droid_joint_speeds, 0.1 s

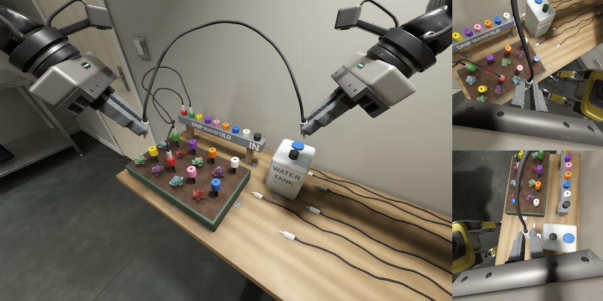R joints 118 64 -92 116 -57 75 -20, 384 -158 284, 13 51 -85, 97 -26 0, 12. L joints 127 65 -102 117 -55 73 -22, 382 165 284, 14 -51 -85, -96 -26 0, 12. Torso joints 415. Base. Head 0 40. Camera 125 0 438, 77 0 -64, 0 -100 0

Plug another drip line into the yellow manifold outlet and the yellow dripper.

[0.00, -0.01, 0.00, 0.00, 0.00, 0.00, 0.01, 1.00, 0.00, 0.02, 0.00, 0.01, 0.00, 0.00, 0.00, 1.00, 0.000, 0.000, 0.000, 0.29, 0.00, 0.00]
